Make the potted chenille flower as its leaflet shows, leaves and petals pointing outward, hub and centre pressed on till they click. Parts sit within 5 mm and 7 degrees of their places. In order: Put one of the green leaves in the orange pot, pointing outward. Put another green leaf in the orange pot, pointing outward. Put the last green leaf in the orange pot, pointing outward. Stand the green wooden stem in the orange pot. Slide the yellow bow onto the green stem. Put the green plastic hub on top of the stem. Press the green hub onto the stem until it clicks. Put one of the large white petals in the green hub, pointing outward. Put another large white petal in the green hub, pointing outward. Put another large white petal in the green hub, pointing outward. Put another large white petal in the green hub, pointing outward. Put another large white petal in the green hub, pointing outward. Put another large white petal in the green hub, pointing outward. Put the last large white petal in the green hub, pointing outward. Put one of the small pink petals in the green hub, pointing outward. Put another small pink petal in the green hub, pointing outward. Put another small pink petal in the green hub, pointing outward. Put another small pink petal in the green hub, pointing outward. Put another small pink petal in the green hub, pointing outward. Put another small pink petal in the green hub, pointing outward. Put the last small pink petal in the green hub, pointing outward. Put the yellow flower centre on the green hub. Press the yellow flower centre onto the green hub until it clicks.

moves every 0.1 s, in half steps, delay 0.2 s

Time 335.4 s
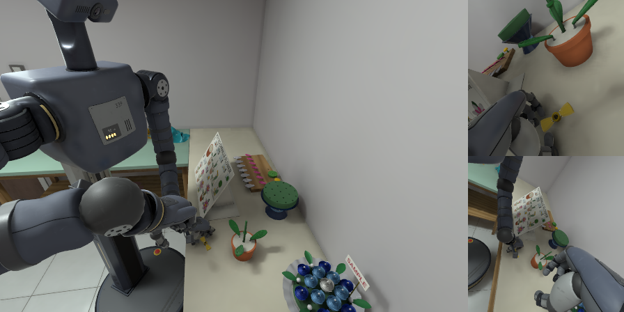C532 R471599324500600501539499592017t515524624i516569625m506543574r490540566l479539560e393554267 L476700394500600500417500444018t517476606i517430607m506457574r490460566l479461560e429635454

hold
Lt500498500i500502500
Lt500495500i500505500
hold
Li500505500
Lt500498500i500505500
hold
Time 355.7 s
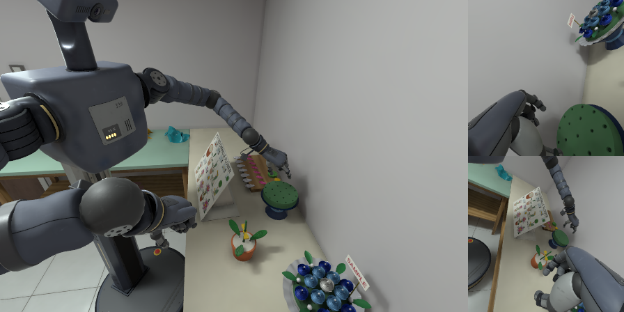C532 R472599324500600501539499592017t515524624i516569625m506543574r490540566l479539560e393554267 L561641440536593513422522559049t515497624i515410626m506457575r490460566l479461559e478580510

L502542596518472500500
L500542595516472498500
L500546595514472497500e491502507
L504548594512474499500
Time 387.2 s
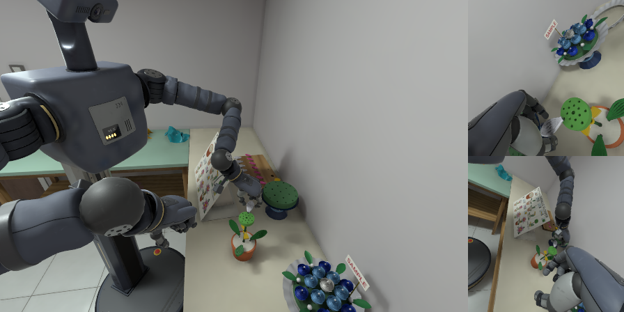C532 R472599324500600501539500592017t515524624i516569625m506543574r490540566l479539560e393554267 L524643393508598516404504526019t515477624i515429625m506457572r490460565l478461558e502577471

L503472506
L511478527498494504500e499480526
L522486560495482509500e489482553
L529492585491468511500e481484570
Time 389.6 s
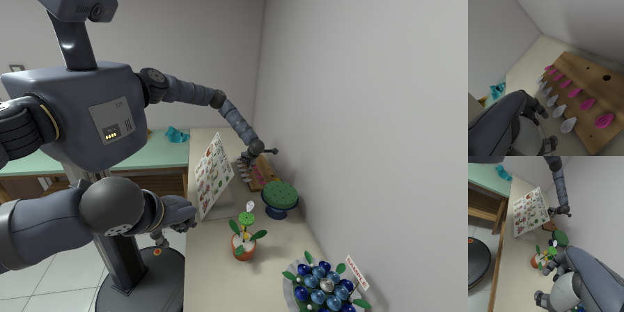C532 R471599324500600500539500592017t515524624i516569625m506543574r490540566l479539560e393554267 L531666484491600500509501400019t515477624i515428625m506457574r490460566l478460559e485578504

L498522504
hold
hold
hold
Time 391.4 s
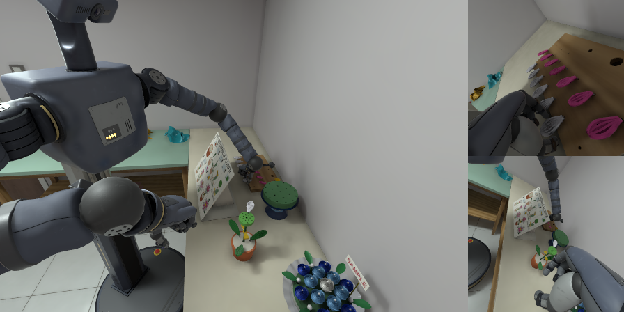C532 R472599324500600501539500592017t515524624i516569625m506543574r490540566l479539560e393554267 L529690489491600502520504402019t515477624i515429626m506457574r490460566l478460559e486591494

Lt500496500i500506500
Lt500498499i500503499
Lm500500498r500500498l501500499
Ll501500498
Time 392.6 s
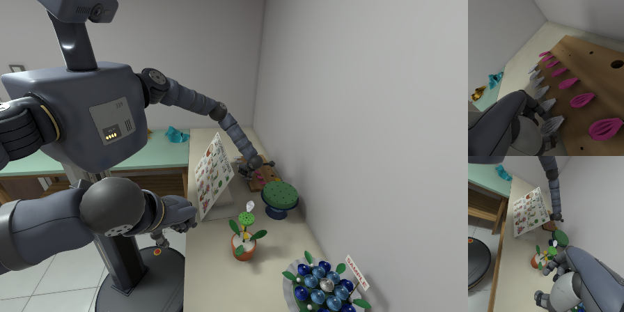C532 R472599324500600501539500592017t515524624i516569625m506543574r490540566l479539560e393554267 L529688489491600502520504402014t516474624i515434625m506457571r490459563l479460557e486590495

L496474462492508497500
L496466440487514495500
L494454424483518496500
L493446414482520498500
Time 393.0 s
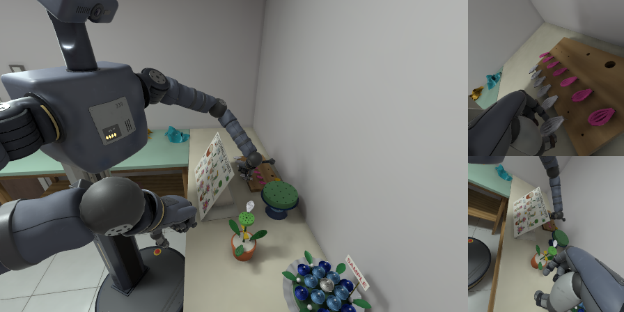C532 R472599324500600501539500592017t515524624i516569625m506543574r490540566l479539560e393554267 L529682483493600498516499401013t515473624i515434625m506457571r490460563l479460556e486587498

L495446410482520498500e508478503
L495446408482520498500e512480497
L495444410484520500500
L495442412486522501500t501498500i500503500
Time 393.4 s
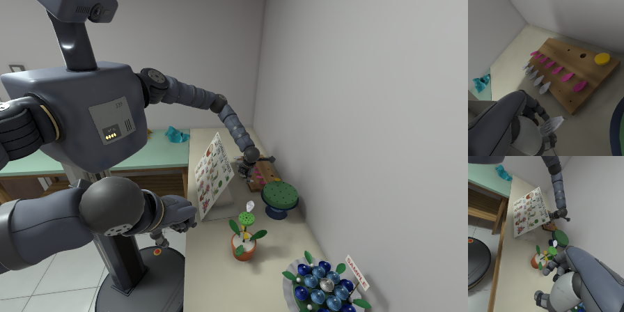C532 R471599324500600501539500592017t515524624i516569625m506543574r490540566l479539560e393554267 L528671464495599486501486401012t515473624i515434625m506457571r490460563l479460556e486582500

L495442410488522503500
L495440410490520505500
L495436412495520509500
L493432416505522510500t500496499i500503499e538488442
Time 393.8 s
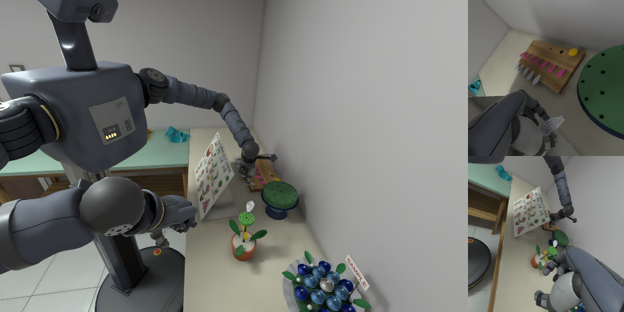C532 R471599324500600500539500592017t515524624i516569625m506543574r490540566l479539560e393554267 L526658444491597477485476404012t515473624i515434626m506457571r490460563l479460556e490580497

L494428418515522511500e546480423
L490424421527522511500e552464402
L486424425535522510500e553444388
L484428421531522505500e545430387
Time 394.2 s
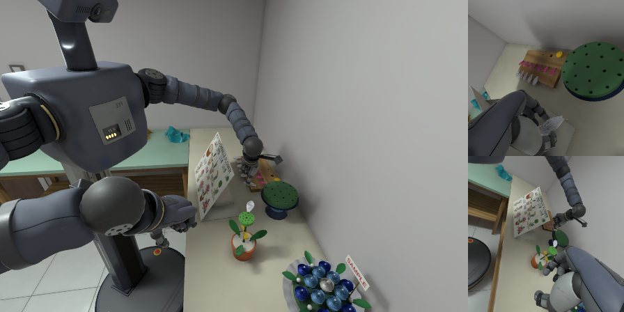C532 R472599324500600500539500592017t515524624i516569625m506543574r490540566l479539560e393554267 L525644428482597483473479406012t515473624i515435625m506457570r490460563l479460556e498577485

L479436414520522498500e533420388
L474454408505528491500e519424408
L475472410493536491500e508426425
Re500504500 L482498425486548499500e503438447
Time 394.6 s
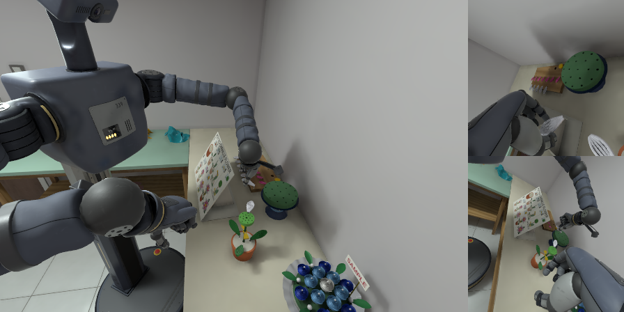C532 R472599323500600501539500592017t515524624i516569625m506543574r490540566l479539560e393554267 L521628409479597509455498410011t515472624i515435625m506457570r490460563l479460556e507563460

L488516443488554505500e499464472
L478520460500552498500
L465518471509542487500
L472524483509524487500
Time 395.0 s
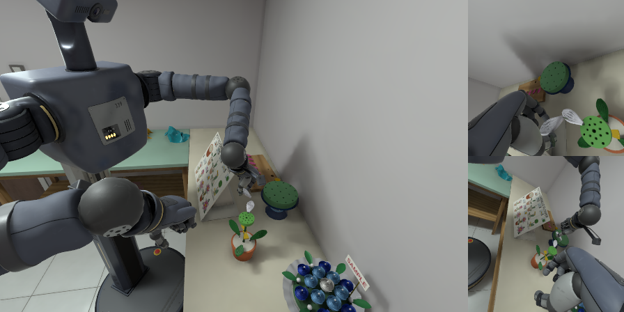C532 R471599324500600501539499592017t515524624i516569625m506543574r490540566l479539560e393555267 L517627394483598508430493429011t515472624i515435625m506457570r490460563l479460556e508551448

L485534493505508493500
L496526500
hold
hold
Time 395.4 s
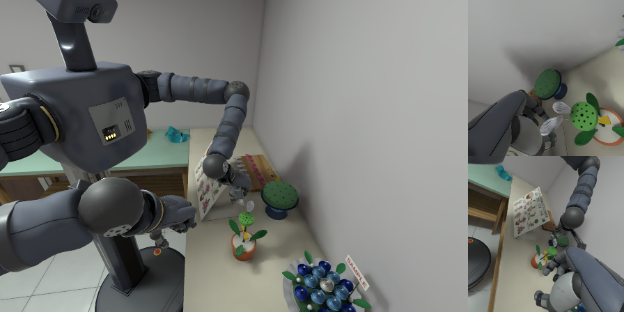C532 R471599323500600501539499592017t515524624i516569625m506543574r490540566l479539560e394555267 L512634390492598516417503445011t515472624i515435625m506457570r490460563l479460556e507553440

hold
L498512502498498500500
L498522504496498502500
L499522506496498502500
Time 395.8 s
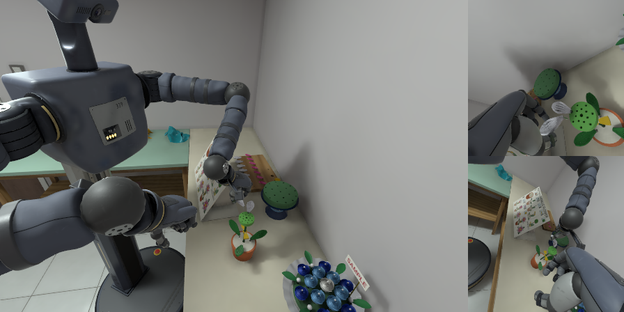C532 R472599324500600500539500592017t515524624i516569625m506543574r490540566l479539560e394555267 L512634391492598516417503444011t515472624i515435625m506457570r490460563l479460556e507554440

L500516504
L500512502
L500510500
L498510498
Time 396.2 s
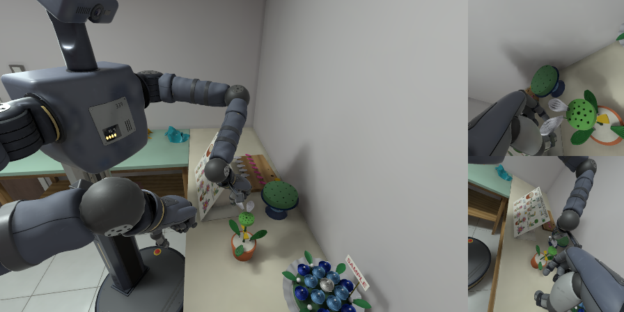C532 R472599324500600501539500592017t515524624i516569625m506543574r490540566l479539560e393555267 L512639392491599514418501443011t515472624i515435625m506457570r490460563l479460556e507557442

L498510498
L500510500
L502508502
L500506500
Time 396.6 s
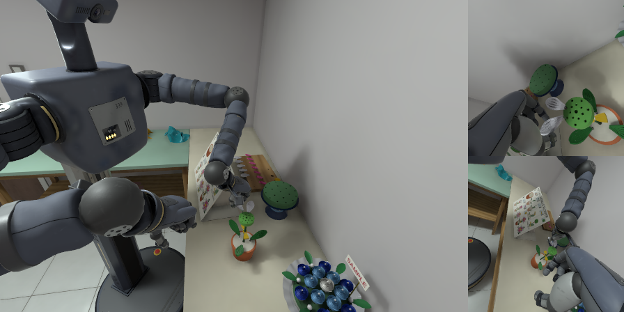C532 R471599324500600501539499592017t515524624i516569625m506543574r490540566l479539560e394555267 L512641391491599514418501443011t515472624i515435625m506457570r490460563l479460556e507558441

L500502500
hold
hold
L500504500e500496496
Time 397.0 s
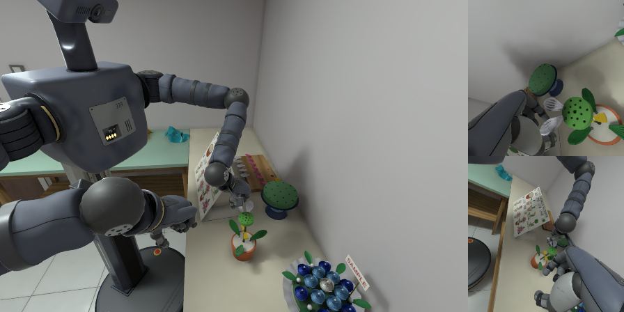C532 R472599324500600501539500592017t515524624i516569625m506543574r490540566l479539560e394555267 L512642392491599514418501443011t515472624i515435625m506457570r490460563l479460556e507559441

L500506500
L500504500
hold
hold
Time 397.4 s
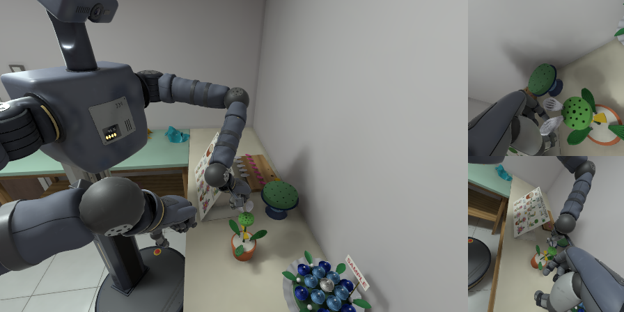C532 R472599324500600501539500592017t515524624i516569625m506543574r490540566l479539560e394555267 L512643391491599514418501443011t515472624i515435625m506457570r490460563l479460556e507558440

hold
hold
hold
Lt500498500i500502500
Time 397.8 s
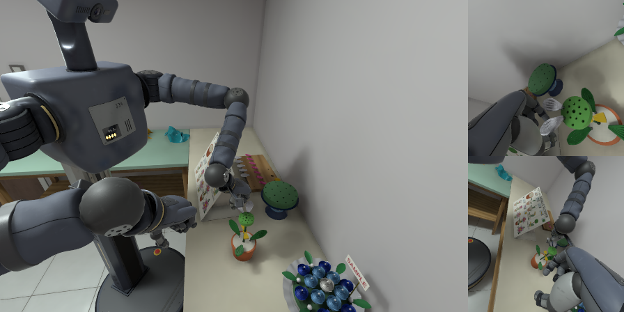C532 R472599324500600501539500592017t515524624i516569625m506543574r490540566l479539560e394555267 L512643391491599514418501443011t515472624i515435625m506457570r490460563l479460556e507559440

Lt500499500i500501500
Lt500501500i500499500
Lt500503500i500498500
Lt500504500i500496500
Lt500504500
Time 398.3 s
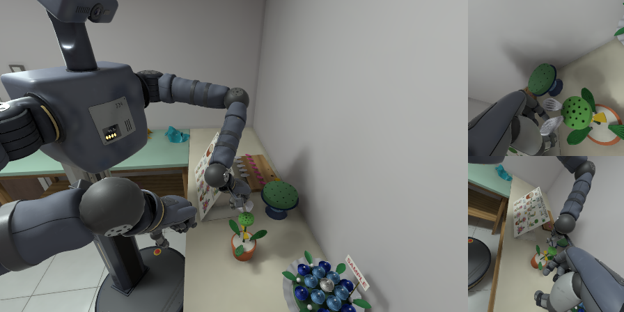C532 R472599324500600501539500592017t515524624i516569625m506543574r490540566l479539560e394555267 L512643391491599514418501443012t515473624i515434625m506457570r490460563l479460556e507559440

Li500497500m500500501r500500501l500500501
Li500498500m500500502r500500502l500500502
Lt500501500
Li500499500m500500502r500500502l500500502
L500496500m500500502
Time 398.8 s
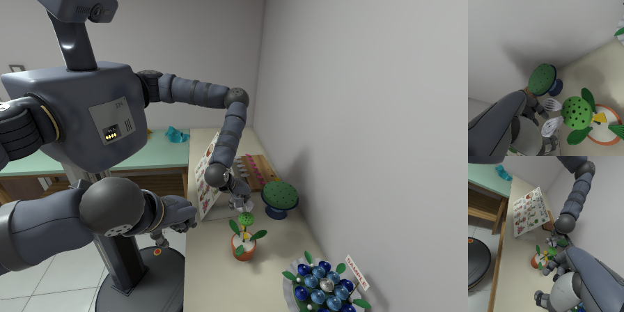C532 R472599324500600501539500592017t515524624i516569625m506543574r490540566l479539560e393555267 L512643391491599514418501443019t515477624i515430625m506457571r490460563l479460557e507559440

L500484500
L502472500r500500501
L503470506
L506478521502500498500
L515496551502498498500
